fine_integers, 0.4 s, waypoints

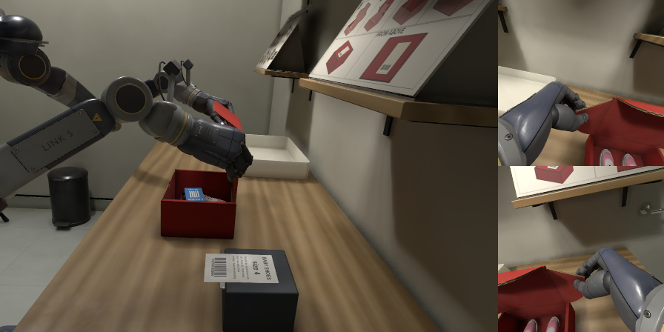R 642 -129 1007, 36 65 -67, 92 -39 11, 0, tips 15 39 124, 21 51 126, 5 52 125, -12 50 122, -28 49 109. L 636 189 1006, 38 -64 -67, -90 -42 -10, 0, tips 16 -40 124, 22 -52 125, 4 -52 125, -13 -51 122, -27 -49 109. Base. Camera 599 -745 1193, 11 95 -30, 99 -9 9
64242,-12909,100715,-21168,-14774,-10268,0,1521,3883,12359,2130,5105,12566,483,5193,12533,-1227,4969,12183,-2805,4925,10946,63587,18889,100648,21565,-14378,10336,0,1574,-3956,12409,2212,-5233,12520,365,-5202,12483,-1272,-5106,12229,-2731,-4937,10903,0,0,0

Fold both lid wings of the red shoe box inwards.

61950,-11597,100540,-23740,-11893,-11137,45,1748,5916,11479,1980,3848,12037,484,4337,12152,-1200,4577,12012,-2796,4922,10947,61402,17510,100470,24141,-11467,11255,0,1742,-5994,11480,2007,-4047,11988,413,-4727,12247,-1178,-4642,12051,-2735,-4930,10903,2,-4,1
